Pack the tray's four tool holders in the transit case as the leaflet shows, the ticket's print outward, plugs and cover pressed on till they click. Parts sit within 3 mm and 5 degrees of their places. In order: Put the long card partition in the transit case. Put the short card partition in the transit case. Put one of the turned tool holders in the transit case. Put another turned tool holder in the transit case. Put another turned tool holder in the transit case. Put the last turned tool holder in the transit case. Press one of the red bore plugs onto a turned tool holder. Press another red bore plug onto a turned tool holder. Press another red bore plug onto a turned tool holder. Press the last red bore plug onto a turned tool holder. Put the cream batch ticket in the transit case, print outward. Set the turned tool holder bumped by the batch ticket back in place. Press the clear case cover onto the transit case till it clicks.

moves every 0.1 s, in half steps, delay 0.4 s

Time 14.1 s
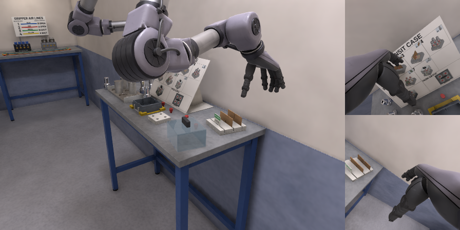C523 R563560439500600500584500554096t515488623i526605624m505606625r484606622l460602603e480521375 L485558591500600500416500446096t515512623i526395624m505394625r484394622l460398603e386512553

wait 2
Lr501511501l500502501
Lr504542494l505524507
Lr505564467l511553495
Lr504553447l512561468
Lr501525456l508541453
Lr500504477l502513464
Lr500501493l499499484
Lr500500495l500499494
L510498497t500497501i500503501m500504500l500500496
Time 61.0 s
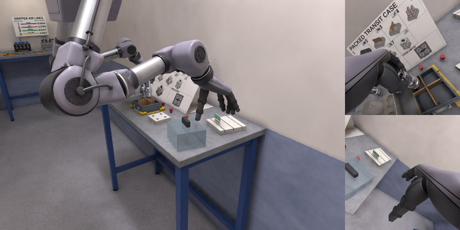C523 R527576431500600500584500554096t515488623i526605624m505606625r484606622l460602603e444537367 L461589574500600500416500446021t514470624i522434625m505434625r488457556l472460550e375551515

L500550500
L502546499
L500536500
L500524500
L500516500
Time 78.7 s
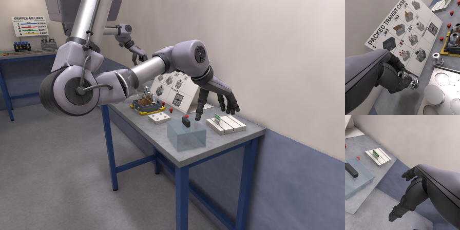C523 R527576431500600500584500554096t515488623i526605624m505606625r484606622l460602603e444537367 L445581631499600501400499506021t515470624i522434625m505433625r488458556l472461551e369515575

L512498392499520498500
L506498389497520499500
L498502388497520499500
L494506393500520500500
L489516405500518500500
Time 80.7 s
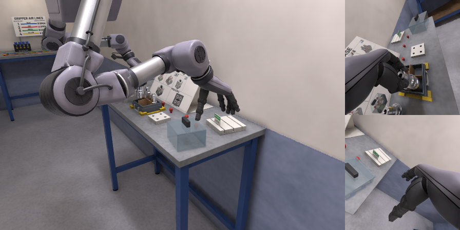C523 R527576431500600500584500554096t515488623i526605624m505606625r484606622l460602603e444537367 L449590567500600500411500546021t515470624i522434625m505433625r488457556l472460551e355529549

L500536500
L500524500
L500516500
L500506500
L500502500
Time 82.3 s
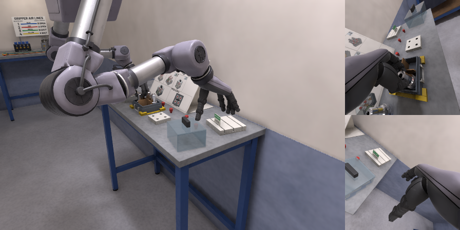C523 R527576431500600500584500554096t515488623i526605624m505606625r484606622l460602603e444537367 L449605566500600500411500545021t515470624i522435625m505433625r488457556l472460551e361540539

Lt500499500i500499500m500499499
Lt500501500i500498500m500498500
Lt500505500i500495500m500495500r500501502l500501502
Lt500506500i500495500r500501505l500501504
Lt500504500i500497500m500498500r500501505l501502505
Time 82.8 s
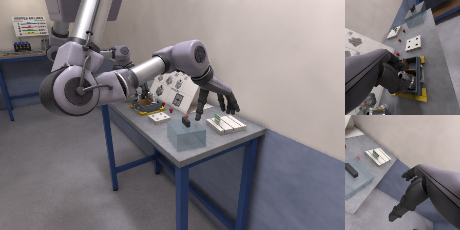C523 R527576431500600500584500554096t515488623i526605624m505606625r484606622l460602603e444537367 L449605566500600500411500545026t515473624i522433625m505432626r488457556l472460551e361540539

Lt500501500m500501500r500501505l500502505
L501484502i500501500r500501505l500501505
L499462503r500501504
L501448511r500501503
L502448520t500502501i500499501m500498500l500500501
L508456542t500505501i500495501m500495500
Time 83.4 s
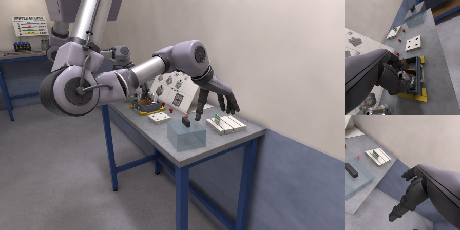C523 R527576431500600500584500554096t515488623i526605624m505606625r484606622l460602603e444537367 L449605566500600500411500545036t515478624i523428625m505428626r488458561l473462556e361540539

L512472565t500504500i500496500
L515484583
L516494592
L515502595i500499500
L515508586
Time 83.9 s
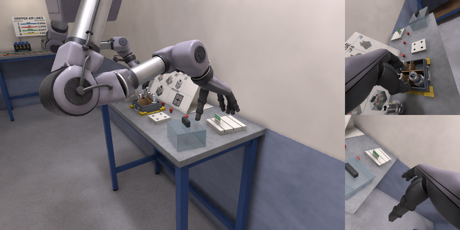C523 R527576431500600500584500554096t515488623i526605624m505606625r484606622l460602603e444537367 L450593573500600500411500546040t515481625i523426626m505426626r489460566l473463559e358532549

L511518567
L508526542
L503522521
L502510508
hold
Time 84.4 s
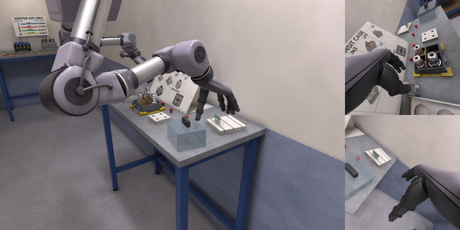C523 R527576431500600500584500554096t515488623i526605624m505606625r484606622l460602603e444537367 L454593596500600500411501546043t515482624i523424625m505424626r489460566l473463559e369531561

hold
L498510501
L498522504
L499532503
L500536500t500498500i500502500m500502500
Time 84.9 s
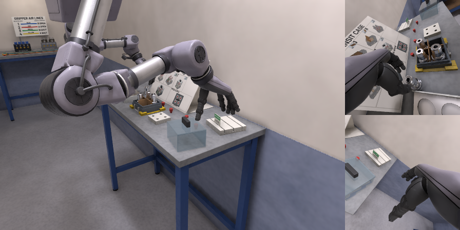C523 R527576431500600500584500554096t515488623i526605624m505606625r484606622l460602603e444537367 L455596600500600500411500546043t515482624i523424625m505424626r489460566l473463559e375533562

L502534499t500495500i500505500m500506500
L500528500t500492500i499508500m500509500
L500516500t500490500i499510500m500511500
L500506500t500489500i499511500m500511500
Li500505500m500500499
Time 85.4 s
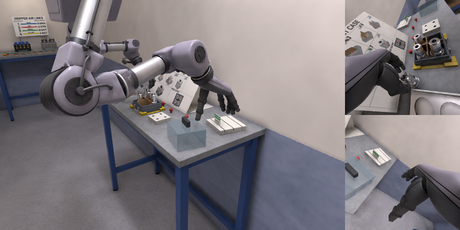C523 R527576431500600500584500554096t515488623i526605624m505606625r484606622l460602603e444537367 L455603601500600500411500546042t515482624i523424625m505424626r489460566l473463559e378536560

Lt500495498i500503499m500504498
Lt502480493i499509497m500510495r500500498l500500498
Lt504469487i499517494m500518493r500500497
Lt503475491i499513496m500514495l500500497
Lt503474490i499515495m500515494r500500497
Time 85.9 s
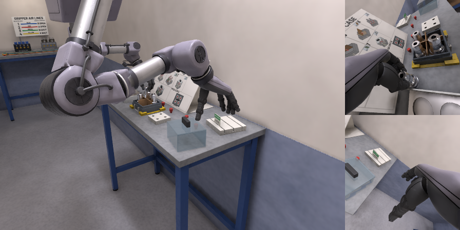C523 R527576431500600500584500554096t515488623i526605624m505606625r484606622l460602603e444537367 L455606601500600500411500546024t515473625i522434626m505433626r489460566l473463559e381538558

Lt503474491r500500497l500500498
Ll500500498
L500496500r500500497l500500498
L500476500
L500452500m500514495r500499497l500499498
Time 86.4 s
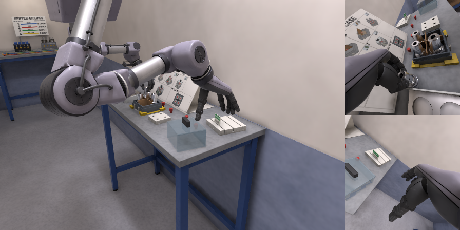C523 R527576431500600500584500554096t515488623i526605624m505606625r484606622l460602603e444537367 L455606601500600500411500545022t515471624i522435625m505435625r489460562l473463556e380538558

L499428494t503470488i499516495m500516494l500499498
L500416484t504468487i499517494m500517493
L502418462t504465484i498519493m500518491r500499499l500499498
L503424441t505463483m500519491
L504434426r500499499l500499499
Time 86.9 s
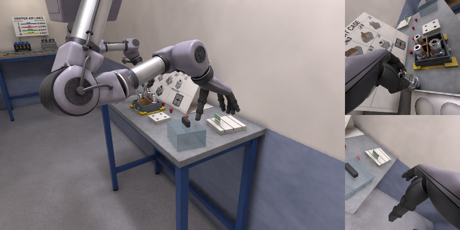C523 R527576431500600500584500554096t515488623i526605624m505606625r484606622l460602603e444537367 L455600601500600500411500545022t515472624i522435625m505435625r488459558l473462554e378536560

L505442416t505464484i498520493r500499499l500499499
L506462409
L504484401
L504502399
L505514403
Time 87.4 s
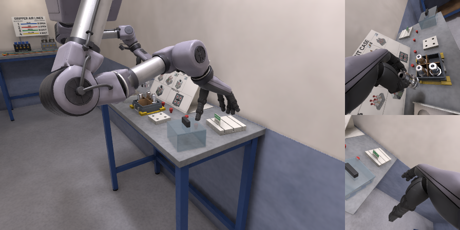C523 R527576431500600500584500554096t515488623i526605624m505606625r484606622l460602603e444537367 L455580587500600501411500545021t515471624i522435625m505435626r488458556l472461551e364524565

L504528422
L504538442
L503546464
L503544485
L501528497
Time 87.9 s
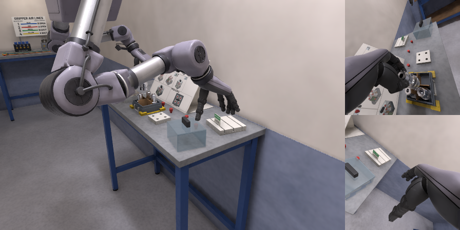C523 R527576431500600500584500554096t515488623i526605624m505606625r484606622l460602603e444537367 L456578561500600500411500545021t515471624i522435625m505435626r488457556l472460551e359532551

L500508500
hold
hold
L503504501
L503512501501502502500
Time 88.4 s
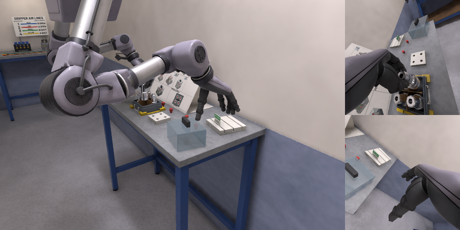C523 R527576431500600500584500554096t515488623i526605624m505606625r484606622l460602603e444537367 L457588555500600500411500545021t515471624i522435625m505435626r488457556l472460551e365544531

L503522501
L503532501500500500500
L500544500
L500552500
L500546500
L500534500
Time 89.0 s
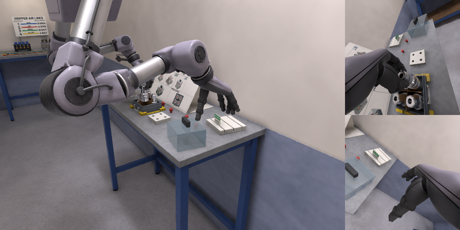C523 R527576431500600500584500554096t515488623i526605624m505606625r484606622l460602603e444537367 L457590555500600501411500546021t515471624i522435625m505435626r488457556l472460551e367545529

L500524500
L500516500
L500508500
hold
hold
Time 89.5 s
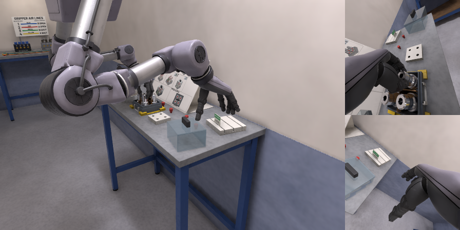C523 R527576431500600500584500554096t515488623i526605624m505606625r484606622l460602603e444537367 L457603555500600500411500546021t515471624i522435625m505435626r488457556l472460551e370548524

hold
L500498500
hold
hold
hold
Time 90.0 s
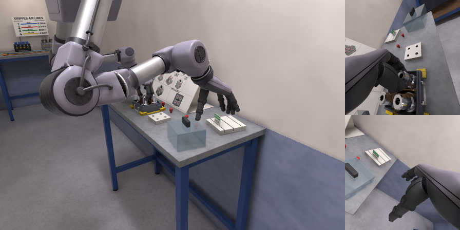C523 R527576431500600500584500554096t515488623i526605624m505606625r484606622l460602603e444537367 L457605555500600500411500546021t515471624i522435625m505435625r488457556l472460551e371548523

L500500500t503477492i499512496m500512495
Lt501496499i500502499m500502499
Lt500501500i500499500m500499500
hold
Lt500500499i500499500m500499500
Li500499500m500499500
Lt500503500i500496500m500496500
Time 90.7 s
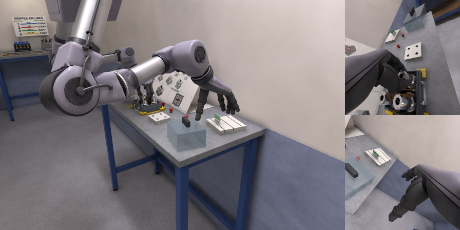C523 R527576431500600500584500554096t515488623i526605624m505606625r484606622l460602603e444537367 L457605555500600500411500546022t515472624i522435625m505435626r488457556l472460551e371549523

Lt500505500i501494500m500494499r500502504l500501504
Li500496500r500503506
Lt500502501i500499500m500498500r500502508l500501505
L500492500l500501505
L503468501m500501500r500500504
L507450501m500501500l500501503
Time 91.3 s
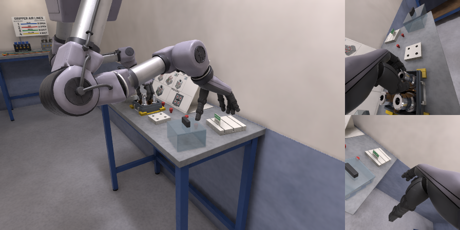C523 R527576431500600500584500554096t515488623i526605624m505606625r484606622l460602603e444537367 L457605555500600500411500546031t515476624i523430625m505430626r488458556l472460551e371548523

L518446499r500500502
L537454493t500497500i500502500m500502500
L566472487t501493499i500503500
L588492484t500498500i500501500m500501500l500500501
L594518483m500501500
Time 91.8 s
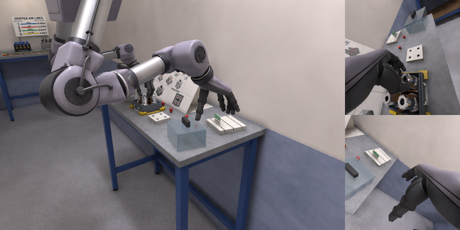C523 R527576431500600500584500554096t515488623i526605624m505606625r484606622l460602603e444537367 L458599555500600501411500546035t515478625i523429625m505428625r489460565l473462558e370548525

L593540481t500502500
L584558482
L570564485
L546560492
L525548495
